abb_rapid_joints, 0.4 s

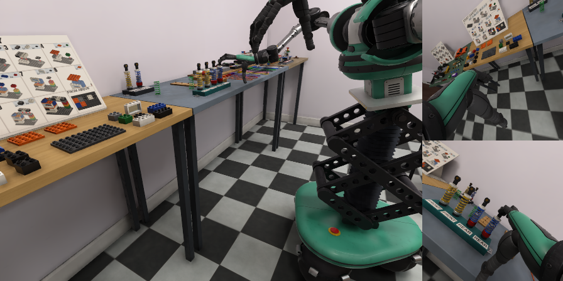R joints -49 121 43 124 -2 -53 115, 612 -193 868, 60 7 -80, 80 2 60, 96, tips 16 -36 106, 21 130 107, 4 131 108, -12 131 104, -31 124 85. L joints 82 127 -43 130 105 -69 24, 361 432 1021, -1 0 -100, -98 -19 1, 96, tips 15 12 123, 21 -106 124, 4 -106 125, -13 -107 122, -28 -104 102. Torso joints 148. Base. Camera 352 995 1042, 28 -87 -41, -96 -29 -3
T_ROB_R: MoveAbsJ [-48.5,120.8,42.9,124.3,-1.8,-52.7,114.8], vmax, fine, tool0;
T_ROB_R: g_MoveTo 96.0;
T_ROB_R: Set_thumb [15.5,-36.4,106.3];
T_ROB_R: Set_index [21.1,130.2,106.8];
T_ROB_R: Set_middle [4.0,130.8,107.8];
T_ROB_R: Set_ring [-12.4,131.0,104.4];
T_ROB_R: Set_little [-30.7,124.0,84.7];
T_ROB_L: MoveAbsJ [82.5,127.3,-43.2,130.2,104.9,-68.6,24.0], vmax, fine, tool0;
T_ROB_L: g_MoveTo 96.0;
T_ROB_L: Set_thumb [15.1,12.0,123.1];
T_ROB_L: Set_index [21.1,-105.7,124.2];
T_ROB_L: Set_middle [4.0,-106.2,125.3];
T_ROB_L: Set_ring [-12.5,-106.9,121.6];
T_ROB_L: Set_little [-28.1,-104.4,102.2];
Set_torso [147.6];
Set_base [0.0,0.0,0.0];

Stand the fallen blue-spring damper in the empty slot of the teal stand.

T_ROB_R: MoveAbsJ [-48.9,120.9,42.9,124.1,-2.0,-52.8,115.0], vmax, fine, tool0;
T_ROB_R: Set_thumb [15.8,-36.5,106.3];
T_ROB_R: Set_index [9.6,131.1,104.0];
T_ROB_R: Set_middle [15.0,126.7,109.2];
T_ROB_R: Set_ring [-12.6,131.1,104.4];
T_ROB_R: Set_little [-31.0,124.9,83.4];
T_ROB_L: MoveAbsJ [82.5,127.2,-43.1,130.2,105.0,-68.6,24.1], vmax, fine, tool0;
Set_base [0.1,0.1,0.0];
